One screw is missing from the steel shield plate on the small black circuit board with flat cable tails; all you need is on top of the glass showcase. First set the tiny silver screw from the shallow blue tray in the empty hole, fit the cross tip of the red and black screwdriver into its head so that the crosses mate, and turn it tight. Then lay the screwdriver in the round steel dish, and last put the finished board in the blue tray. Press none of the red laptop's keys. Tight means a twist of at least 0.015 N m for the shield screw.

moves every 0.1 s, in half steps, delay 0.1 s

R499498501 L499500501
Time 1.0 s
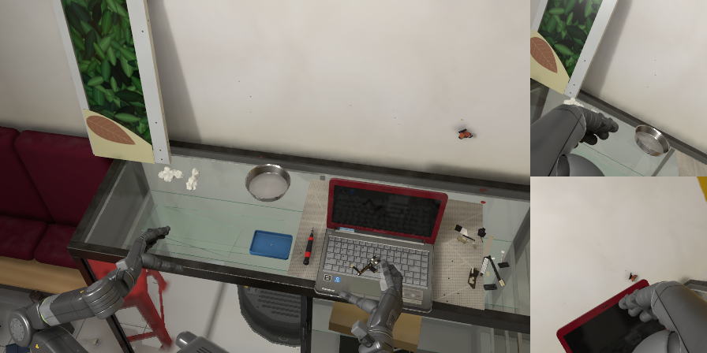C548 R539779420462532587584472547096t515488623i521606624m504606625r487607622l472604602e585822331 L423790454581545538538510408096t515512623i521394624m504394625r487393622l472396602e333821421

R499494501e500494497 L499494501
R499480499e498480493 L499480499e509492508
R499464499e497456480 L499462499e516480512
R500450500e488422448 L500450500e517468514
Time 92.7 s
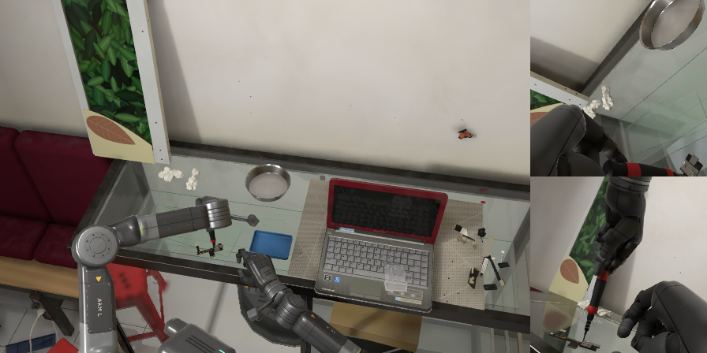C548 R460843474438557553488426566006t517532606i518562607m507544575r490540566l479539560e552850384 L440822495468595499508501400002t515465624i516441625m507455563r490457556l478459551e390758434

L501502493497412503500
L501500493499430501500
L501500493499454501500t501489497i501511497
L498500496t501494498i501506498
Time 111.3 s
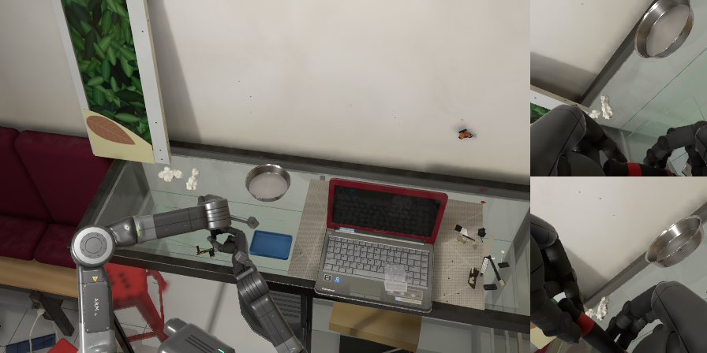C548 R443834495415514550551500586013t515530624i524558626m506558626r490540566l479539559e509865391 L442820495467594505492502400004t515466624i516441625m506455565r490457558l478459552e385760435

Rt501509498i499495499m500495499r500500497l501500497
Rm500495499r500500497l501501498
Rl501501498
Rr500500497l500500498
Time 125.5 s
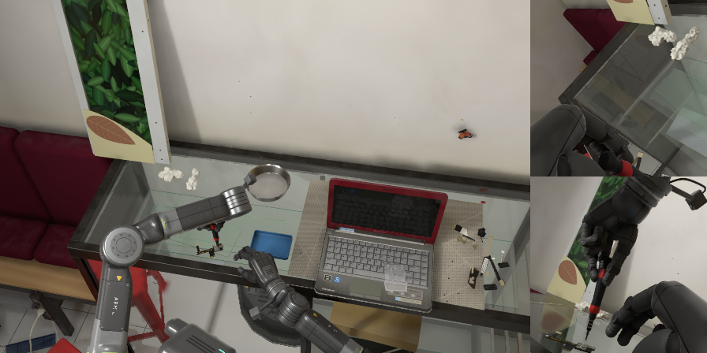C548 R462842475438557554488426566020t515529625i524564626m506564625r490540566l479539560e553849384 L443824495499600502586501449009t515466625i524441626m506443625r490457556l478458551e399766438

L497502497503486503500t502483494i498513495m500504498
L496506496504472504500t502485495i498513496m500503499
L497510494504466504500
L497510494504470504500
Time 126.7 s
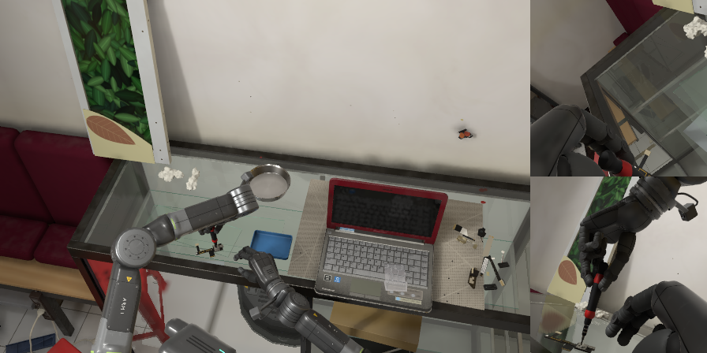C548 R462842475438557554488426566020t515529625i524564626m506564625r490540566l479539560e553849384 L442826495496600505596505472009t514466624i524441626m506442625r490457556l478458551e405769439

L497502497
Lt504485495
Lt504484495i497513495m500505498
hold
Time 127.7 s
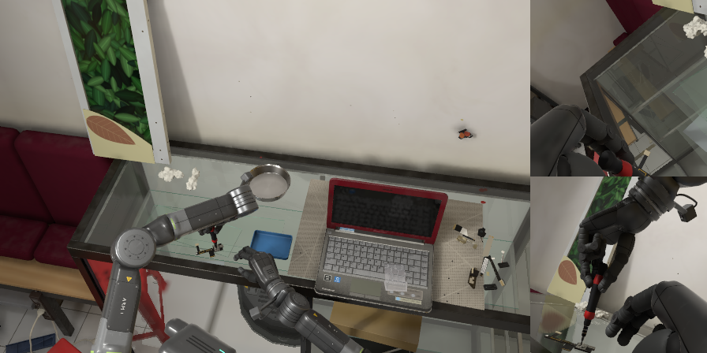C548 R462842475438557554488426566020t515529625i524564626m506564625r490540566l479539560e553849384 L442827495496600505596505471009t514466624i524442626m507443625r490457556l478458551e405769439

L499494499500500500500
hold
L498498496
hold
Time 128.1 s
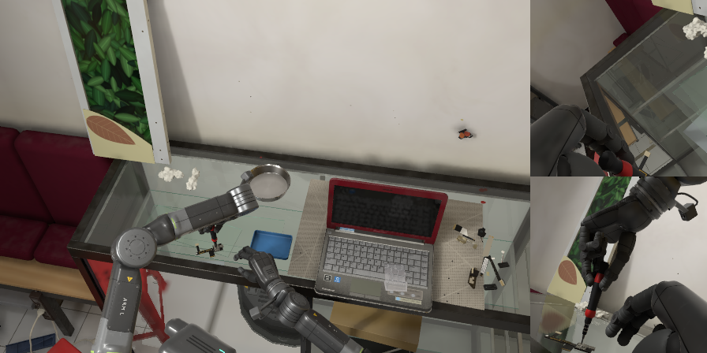C548 R462842475438557554488426566020t515529625i524564626m506564625r490540566l479539560e553849384 L442826495496600505596506471009t514466625i524442626m507443625r490457556l478458551e406768438

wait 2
L500498497
L501498493
L501500493t505483494m499504498
L500502497
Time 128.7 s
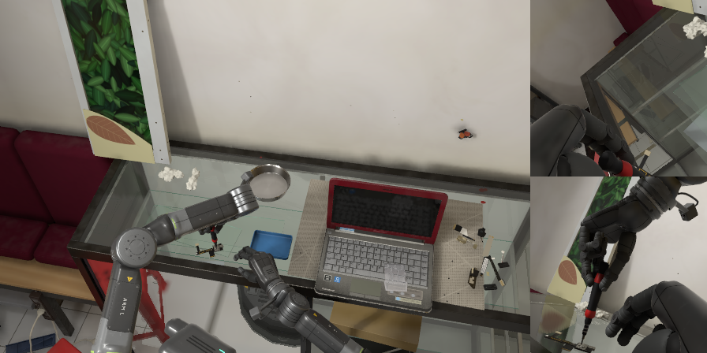C548 R462842475438557554488426566020t515529625i524564626m506564625r490540566l479539560e553849384 L442826495496600505596506471009t514466625i524442626m507443625r490457556l478458551e406768438

L499504499
hold
Li497514494
hold
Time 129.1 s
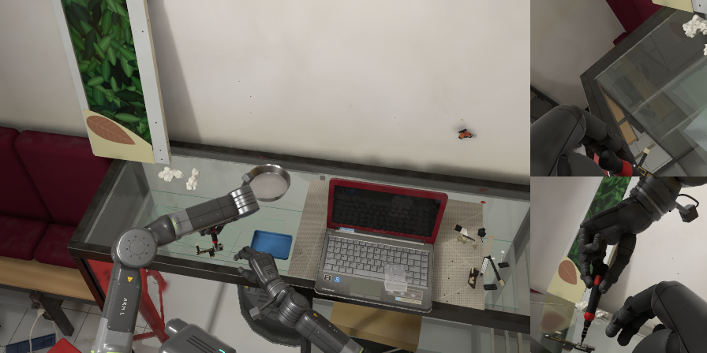C548 R462842475438557554488426566020t515529625i524564626m506564625r490540566l479539560e553849384 L442827495496600505596506471009t515466624i524441626m506443625r490457556l478458551e406769439

Lt505482494i497515494
L497494497t505481494
L499490499m500504498
L500490497t505481493i496515494
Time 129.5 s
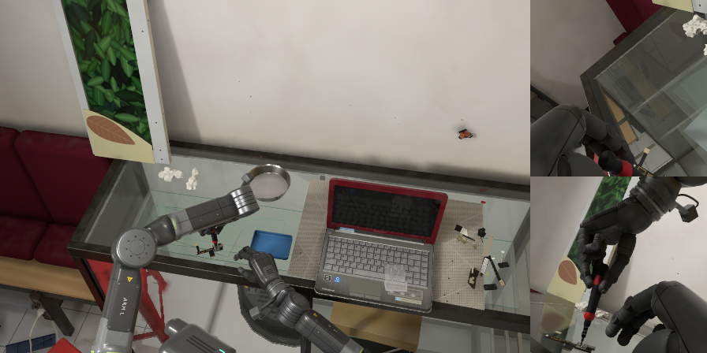C548 R462842475438557554488426566020t515529625i524564626m506564625r490540566l479539560e553849384 L442827495496600505596506471009t515466624i525442626m506443625r490457556l478458551e405769439

L500494497t505480493i496516494m500505498
hold
hold
L499498501t505479492i496517493
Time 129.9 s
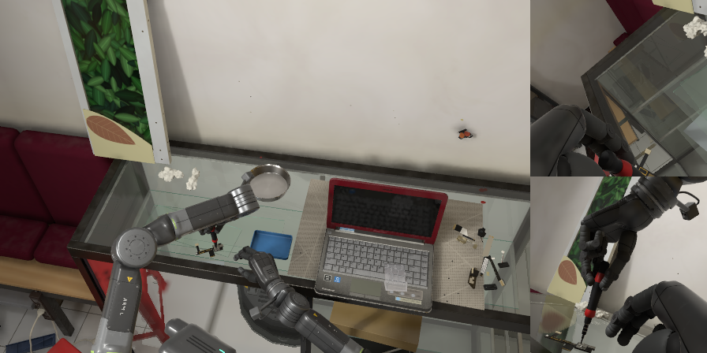C548 R462842475438557554488426566020t515529625i524564626m506564625r490540566l479539560e553849384 L442826495496600505596506471009t515466624i524441626m506443625r490457556l478458551e406768438

L497498503
L499502501
L499506499
L499504499
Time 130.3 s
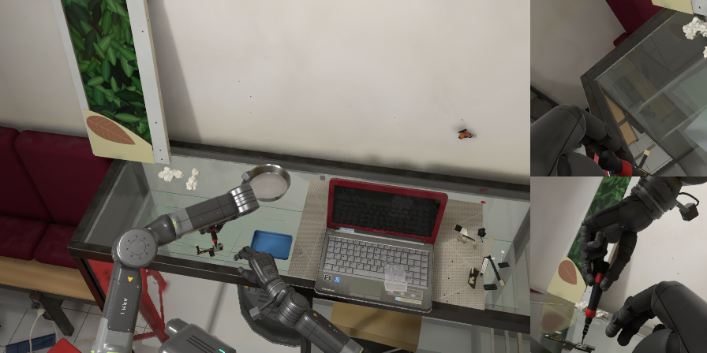C548 R462842475438557554488426566020t515529625i524564626m506564625r490540566l479539560e553849384 L442826495496600505596506471009t515466624i523441626m506443625r490457556l478458551e406769439

hold
hold
L499496499
L499494499t504480492
hold
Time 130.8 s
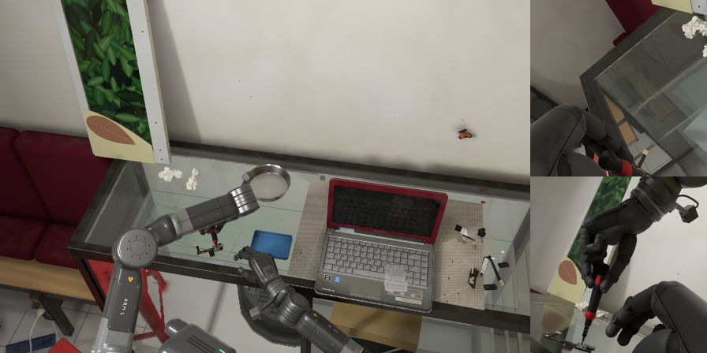C548 R462842475438557554488426566020t515529625i524564626m506564625r490540566l479539560e553849384 L442827495496600505596505471009t515466624i523441626m506443625r490457556l478458551e406769439

hold
L498496496
hold
hold
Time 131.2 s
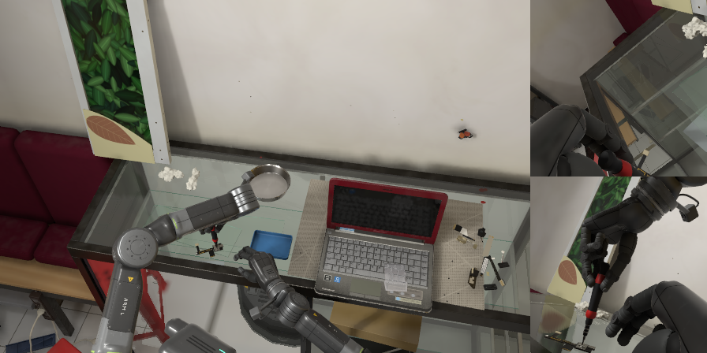C548 R462842475438557554488426566020t515529625i524564626m506564625r490540566l479539560e553849384 L442826495496600505596506471009t515466624i523441626m506444625r490457556l478458551e406769439

hold
L497498500
L494498500t503479493
L496502499
L497504497
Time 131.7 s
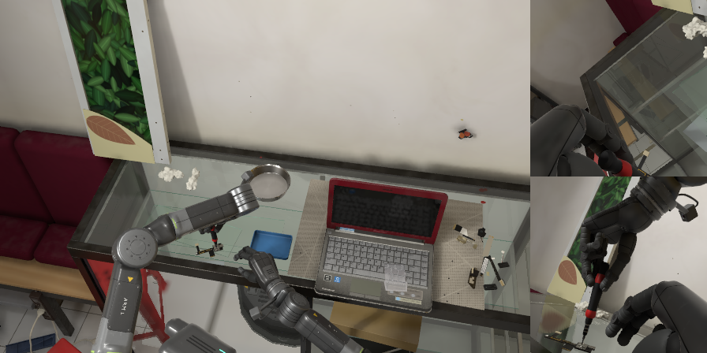C548 R462842475438557554488426566020t515529625i524564626m506564625r490540566l479539560e553849384 L442826496496600505596505471009t515466624i523441626m506443625r490457556l478458551e406769439

hold
L499500499
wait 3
L499496499
L499494499
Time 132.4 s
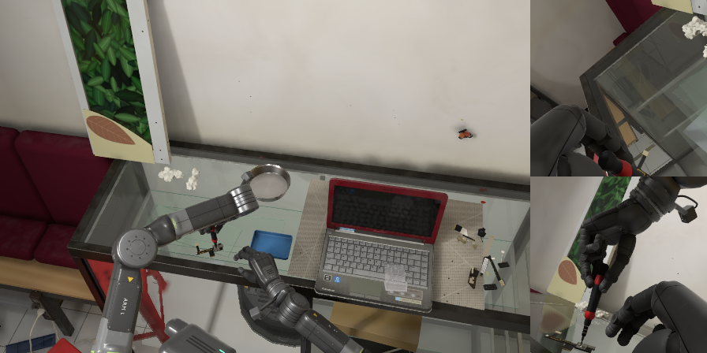C548 R462842475438557554488426566020t515529625i524564626m506564625r490540566l479539560e553849384 L442827496496600505596506471009t514466624i523441626m506443625r490457556l478458551e406769439

L500494497
hold
hold
hold
L500498497
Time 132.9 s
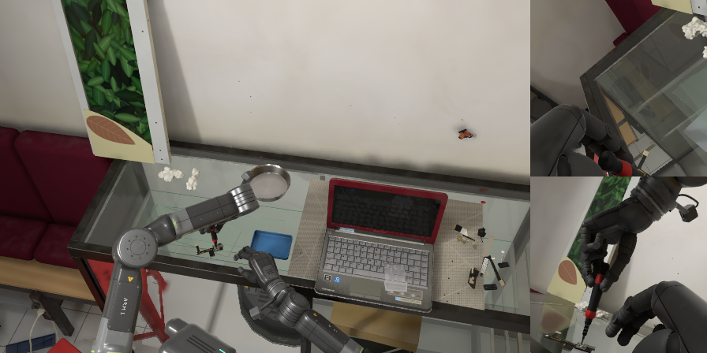C548 R462842475438557554488426566020t515529625i524564626m506564625r490540566l479539560e553849384 L442826496496600505596506471009t514466624i523441626m506443625r490457556l478458551e406769439

hold
L500498497
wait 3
L498498496
hold
L497500497
hold
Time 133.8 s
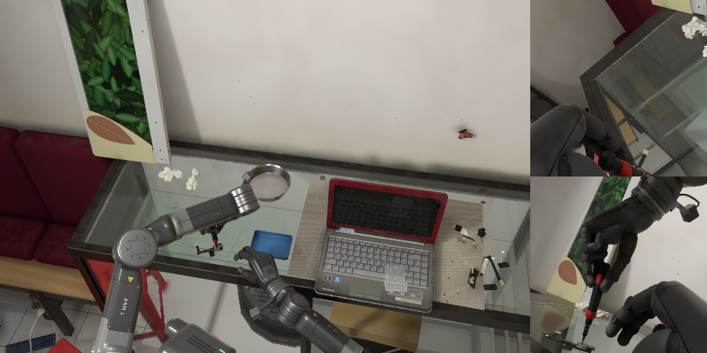C548 R462842475438557554488426566020t515529625i524564626m506564625r490540566l479539560e553849384 L442826495496600505596506471009t514466624i523441626m506443625r490457556l478458551e406769439

hold
hold
hold
L499496499t503479493m501504499
hold
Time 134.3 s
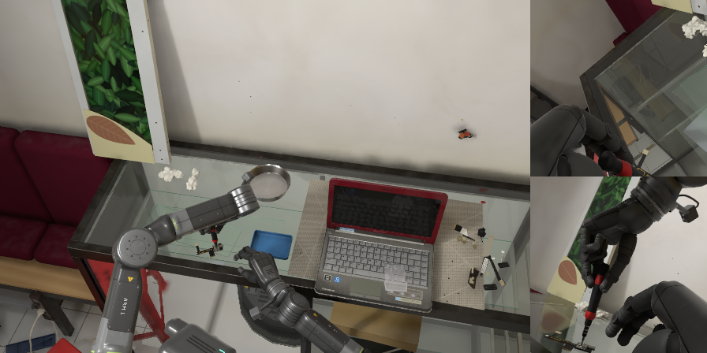C548 R462842475438557554488426566020t515529625i524564626m506564625r490540566l479539560e553849384 L442827495496600505596506471009t514466624i523441626m506443625r490457556l478458551e406769439

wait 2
L499496499
hold
L498496496
L497496494
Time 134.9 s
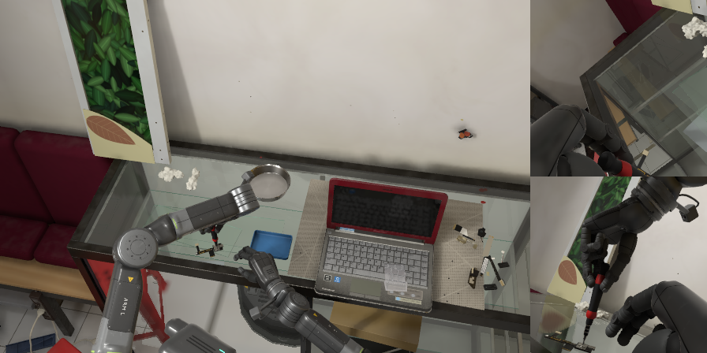C548 R462842475438557554488426566020t515529625i524564626m506564625r490540566l479539560e553849384 L442826496496600505596506471009t514466625i523441626m507443626r490457556l478458551e406769439

L497496494
hold
hold
hold
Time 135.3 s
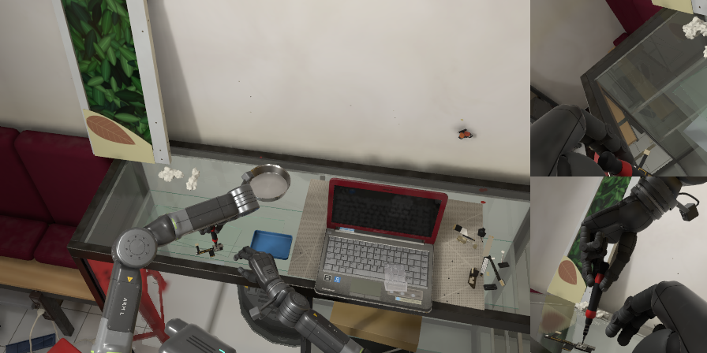C548 R462842475438557554488426566020t515529625i524564626m506564625r490540566l479539560e553849384 L442826495496600505596506471009t514466625i523441626m507443626r490457556l478458551e406769439

hold
L497500497
L498502496
L498502496
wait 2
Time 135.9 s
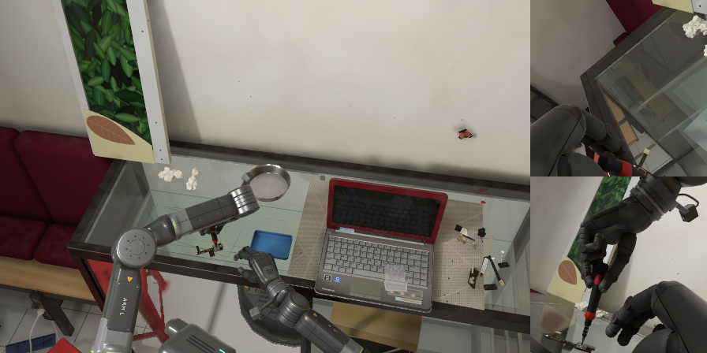C548 R462842475438557554488426566020t515529625i524564626m506564625r490540566l479539560e553849384 L442827495496600505596506471009t514466625i523441626m507443626r490457556l478458551e405769439

L499502499
L499506499
hold
L497504497500502500500
L497504497500514500500
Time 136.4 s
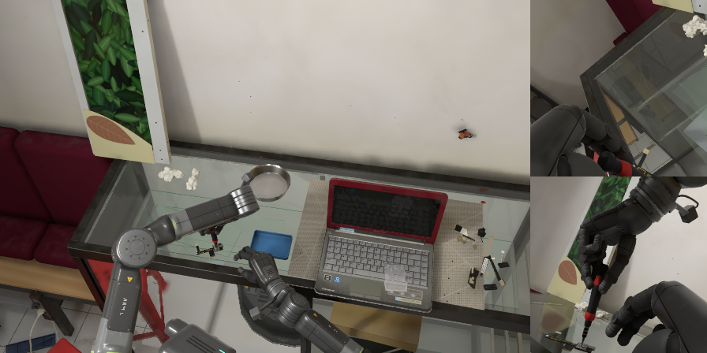C548 R462842474438557554488426566020t515529625i524564626m506564625r490540566l479539560e553849384 L442827495496600505596506472009t514466625i523441626m507443625r490457556l478458551e405769439

L497504497500530500500e476482497
L497504497499544501500
L496504499499554501500
L496504499499560499500
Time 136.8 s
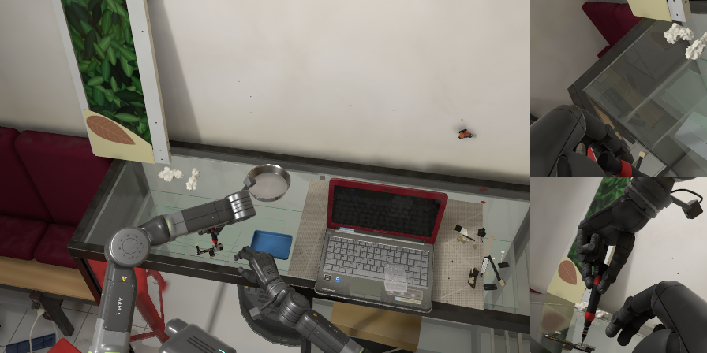C548 R462842475438557554488426566020t515529625i524564626m506564625r490540566l479539560e553849384 L442827495496600506591506459009t514466625i523441626m507443625r490457556l478458551e401766438

L497504497499562499500m499505498
L497504497500562500500
L497504497500558500500e440492491
L497504497500550500500
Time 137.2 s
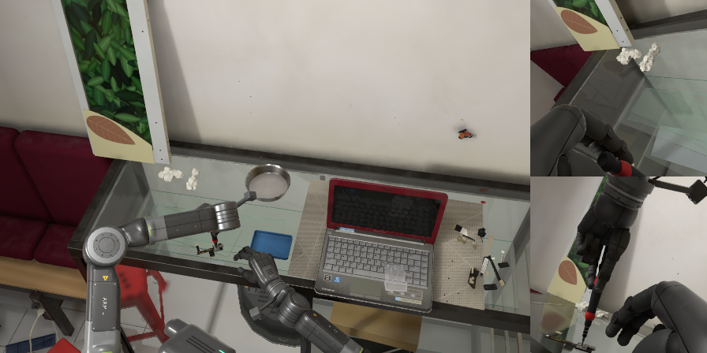C548 R462842474438557554488426566020t515529625i524564626m506564625r490540566l479539560e553849384 L442827495499600507563506422009t514466625i523441626m506443625r490457556l478458551e388764437

L497504497500536500500
L497504497500520500500
hold
L500504497
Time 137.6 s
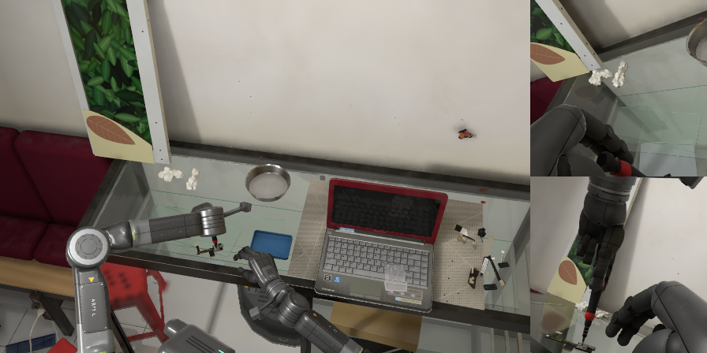C548 R462842474438557554488426566020t515529625i524564626m506564625r490540566l479539560e553849384 L442827495501600507541506409009t514466625i523441626m505443625r490457556l478458551e380764436

hold
hold
L500504497499518501500
L499504499499536501500
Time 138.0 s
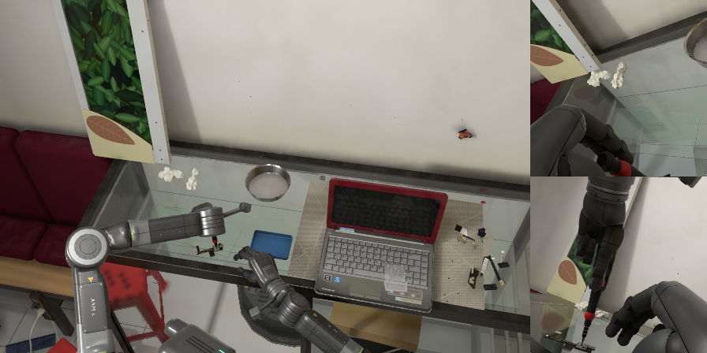C548 R462842475438557554488426566020t515529625i524564626m506564625r490540566l479539560e553849384 L442827495501600507539506408009t514466625i523441626m505443625r490457556l478458551e380764436

L496504499500554500500
L496506499499566499500e436518489
L497506500499570499500
L497504500500572500500
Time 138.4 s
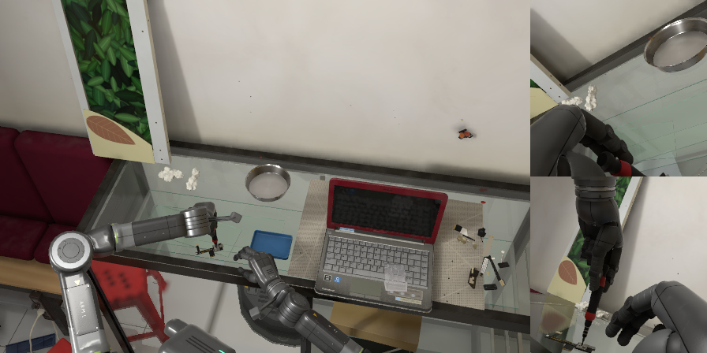C548 R462842475438557554488426566020t515529625i524564626m506564625r490540566l479539560e553849384 L442827495504600505501505400009t514466625i523441626m505443625r490457556l478458551e371766434

L500504500500572500500
L500504500500572500500e457534496
L500506500499574499500
L500504500499572499500
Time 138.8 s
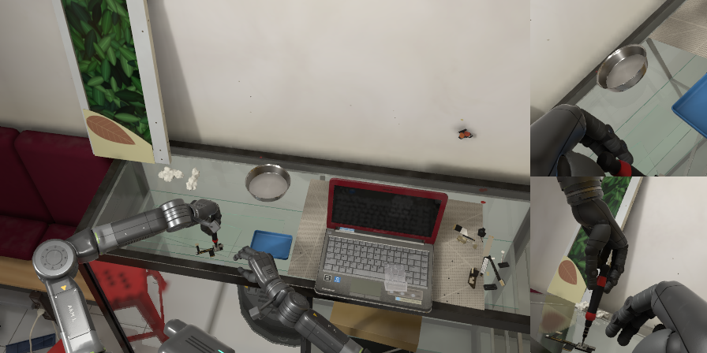C548 R462842475438557554488426566020t515529625i524564626m506564625r490540566l479539560e553849384 L442827496506600503453505412009t514466625i523441626m505443625r490457556l478458551e360772433

L500506500500574500500
L501506499501574499500
L501506499501572499500
L500506497499572499500e526540522
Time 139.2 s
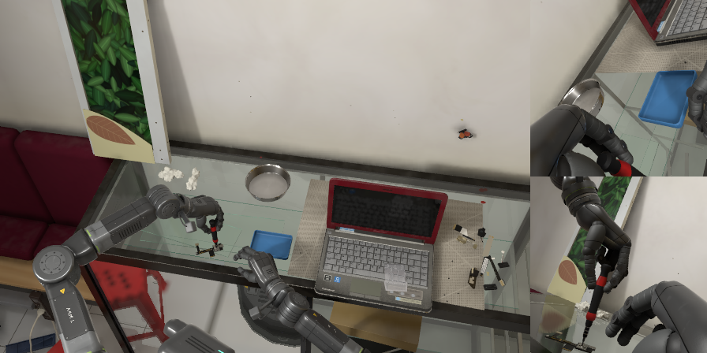C548 R462842475438557554488426566020t515529625i524564626m506564625r490540566l479539560e553849384 L442827496507600500416506446009t514466625i523441626m505443625r490457556l478458551e357782435

L503506497497572500500
L503506497500572500500
L504506496500574500500
L504506496500574500500
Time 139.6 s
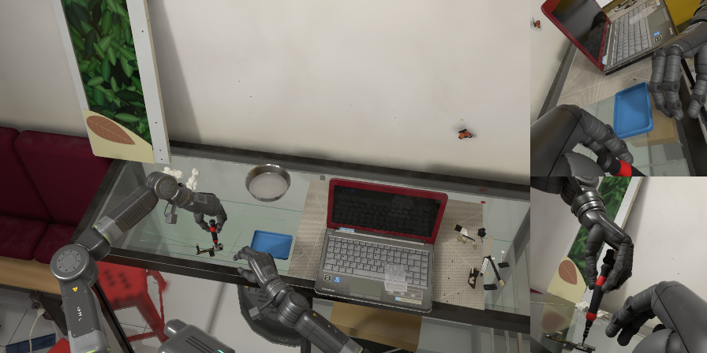C548 R461842475438557554488426566020t515529625i524564626m506564625r490540566l479539560e553849384 L442827496506600496401506486009t514466625i523441626m505443625r490457556l478458551e365789440

L504506496500574500500
L503506497499570501500
L501506496499558501500
L503506494499544501500
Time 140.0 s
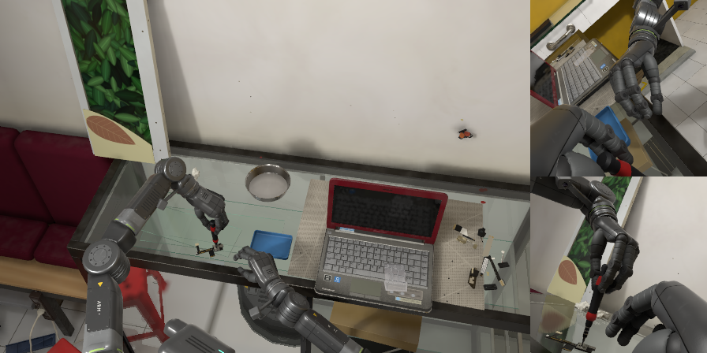C548 R462842475438557554488426566020t515529625i524564626m506564625r490540566l479539560e553849384 L443827496504600493409506540009t514466625i523441626m505443625r490457556l478458551e383792445

L500506494500526500500
hold
hold
hold
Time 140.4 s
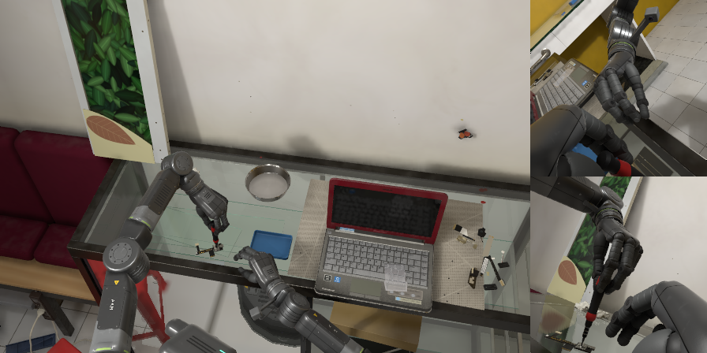C548 R462842475438557554488426566020t515529625i524564626m506564625r490540566l479539560e553849384 L443827496503600493416507554009t514466625i523441626m505443625r490457556l478458551e395791446

hold
L500494497
L500486497
L500486497
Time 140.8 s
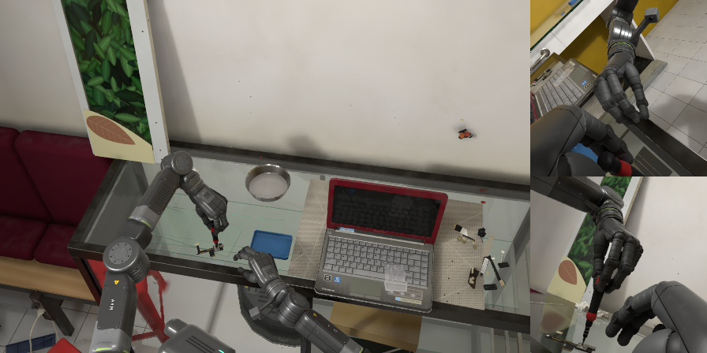C548 R462842475438557554488426566020t515529625i524564626m506564625r490540566l479539560e553849384 L443826496503600493416507554009t514466625i523441626m505443625r490457556l478458551e395791446

L498492496500498500500
L498496496501480501500e453494500
L497498497501456501500t505479493
L494498497500434500500
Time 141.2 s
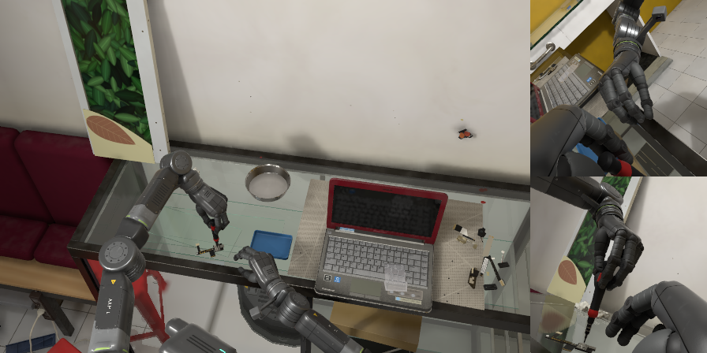C548 R462842475438557554488426566020t515529625i524564626m506564625r490540566l479539560e553849384 L443825496503600493411505546009t514466625i523441626m505443625r490457556l478458551e393790445

L494496497501420499500
L497494497501412499500e389486469
L498496496503408497500
L498496496503410497500e425460463
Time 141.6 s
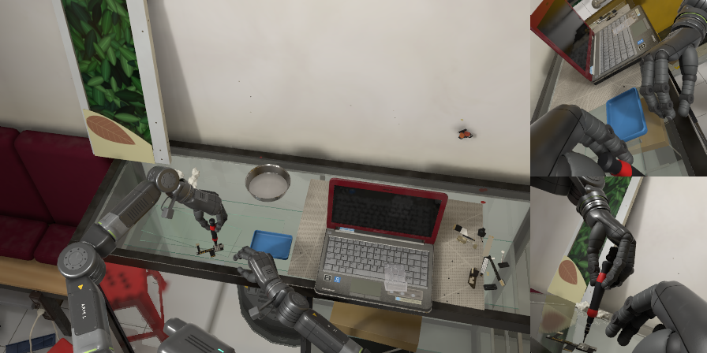C548 R461842475438557554488426566020t515529625i524564626m506564625r490540566l479539560e553849383 L442825496505600496400505492009t514466625i523441626m505443625r490457556l478458551e369789441

L500498494501412499500
L501496496501416499500e472436468
L501496496501418499500
L500496497501420499500
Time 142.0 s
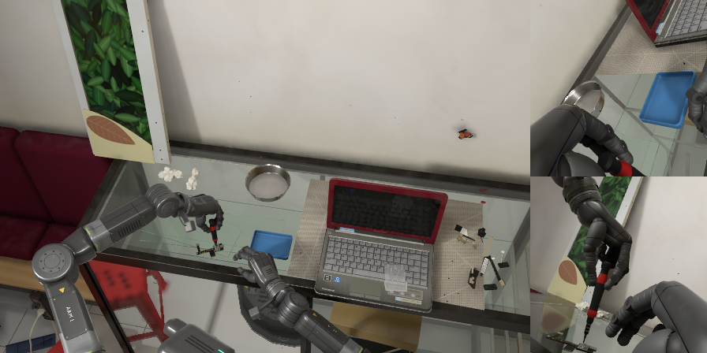C548 R461842475438557554488426566020t515529625i524564626m506564625r490540566l479539560e553849384 L442826496506600501423506437009t514466625i523441626m505443625r490457556l478458551e358779434

L501498496501420499500e526438486
L500496494501418499500
L500496494503416500500
L501496496503412500500e572456505
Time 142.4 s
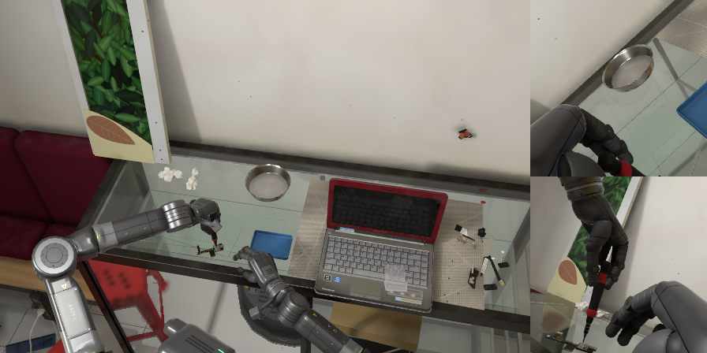C548 R461842475438557554488426566020t515529625i524564626m506564625r490540566l479539560e553849384 L442826496506600505469507405009t514466625i523441626m505443625r490457556l478458551e362767431

L500498497501408501500
L501498496500406500500
L501498496500408500500e599482511
L501498493500408500500
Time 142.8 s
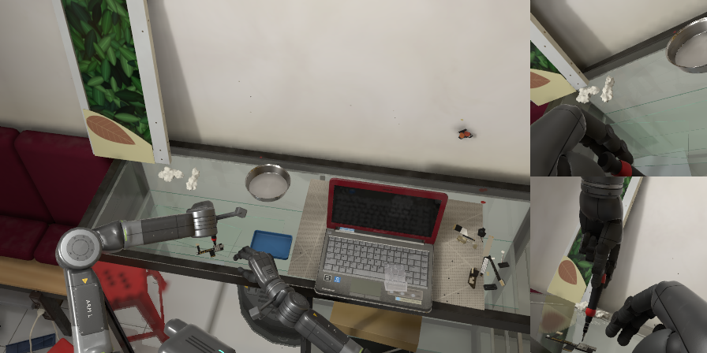C548 R462842475438557554488426566020t515529625i524564626m506564625r490540566l479539560e553849384 L441825496502600509524508403009t514466625i523441626m505443625r490457556l478458551e377760433

L501496493500408500500
L503498491500414500500e581538524
L503500494500428500500e562548525
L500502494500448500500
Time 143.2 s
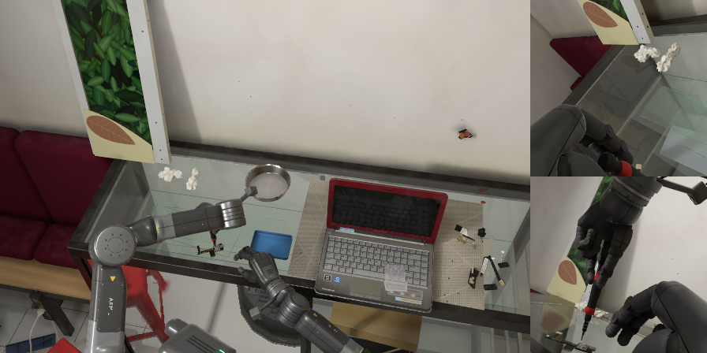C548 R462842475438557554489426566020t515529625i524564626m506564625r490540566l479539560e553849384 L442825495496599509580509441009t514466625i523441626m505443625r490457556l478458551e395761436

L498502496500474500500
hold
hold
hold
